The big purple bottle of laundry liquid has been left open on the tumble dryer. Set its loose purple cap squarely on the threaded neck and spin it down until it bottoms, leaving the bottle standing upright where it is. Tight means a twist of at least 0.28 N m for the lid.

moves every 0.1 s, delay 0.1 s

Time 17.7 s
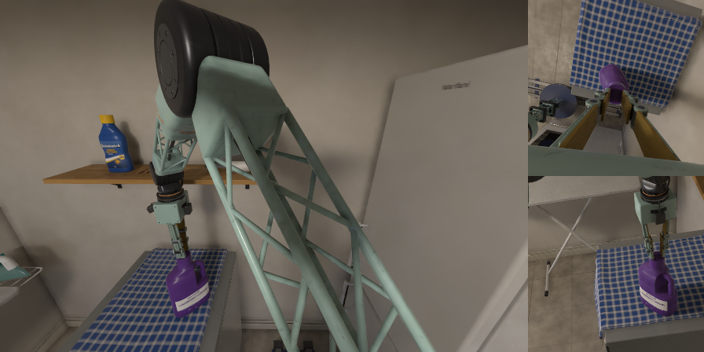C520 R413632390500600500490500600031e480486314

R500513500
R500517500500502500500
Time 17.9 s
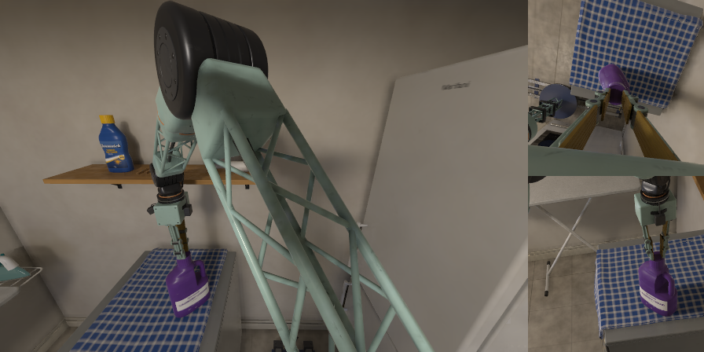C520 R413633390500600500490500600031e479486315

R500519500500506500500
R500519500499519500500
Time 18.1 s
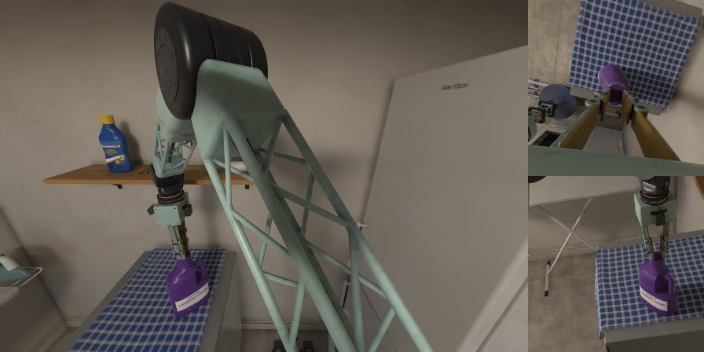C520 R413633391500600501491499600032e479486315

R500519500499529500500
R501519500499523500500
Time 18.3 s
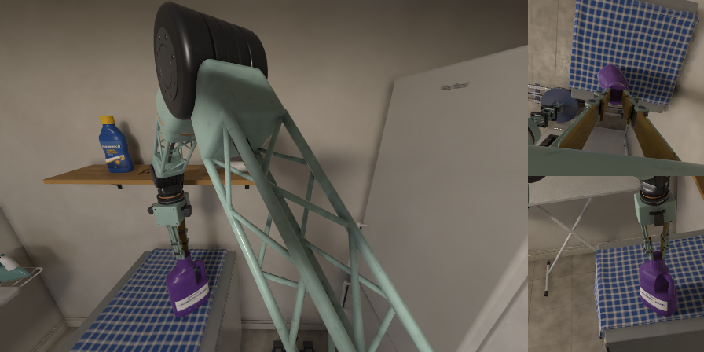C520 R413633391500600501502499600032e479486315

R501519499
hold
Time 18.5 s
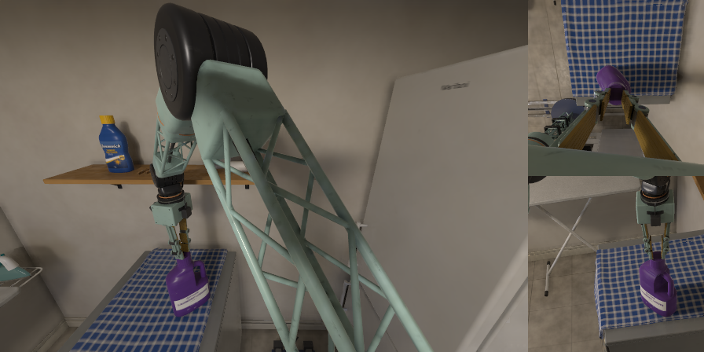C520 R413633391500600501519500598032e479486315

hold
R500510499
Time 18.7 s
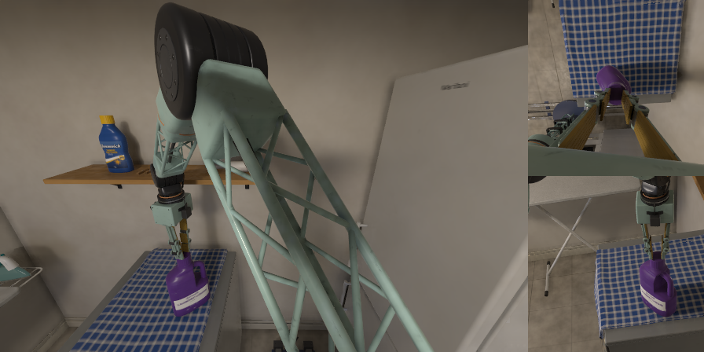C520 R413633391500600501521500598032e479486315

R501500500499502499507
R501490500
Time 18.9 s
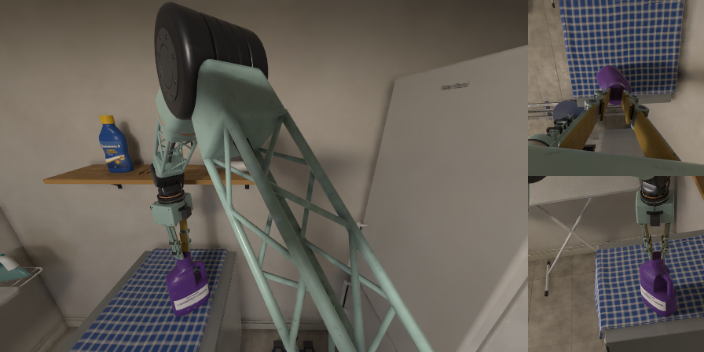C520 R413633390500600500520500598031e479486315

R500480500500501500540
R500468499500501501540
